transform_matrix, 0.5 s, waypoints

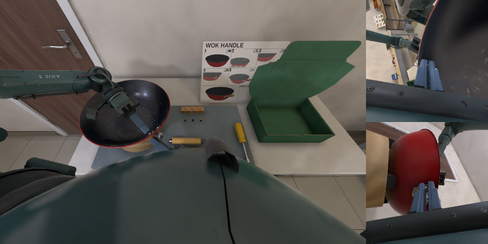R 279 153 962, 27 85 45, -63 -20 75, 7. L 300 186 990, -40 -75 -53, 39 38 -84, 4. Base. Head 12 55. Camera 100 15 1364, 56 12 -82, 21 -98 0
right matrix: -0.729 -0.631 0.267 0.279 0.483 -0.198 0.853 0.153 -0.485 0.750 0.449 0.962; gripper: 0.007
left matrix: -0.828 0.392 -0.401 0.300 0.543 0.380 -0.749 0.186 -0.141 -0.838 -0.528 0.990; gripper: 0.004
base: 0.000 0.000 0.000
head: 0.210 0.961

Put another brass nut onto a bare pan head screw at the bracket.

right matrix: -0.729 -0.630 0.267 0.281 0.483 -0.197 0.853 0.157 -0.485 0.751 0.448 0.965; gripper: 0.000
left matrix: -0.828 0.392 -0.401 0.300 0.543 0.381 -0.749 0.186 -0.141 -0.838 -0.528 0.990; gripper: 0.007
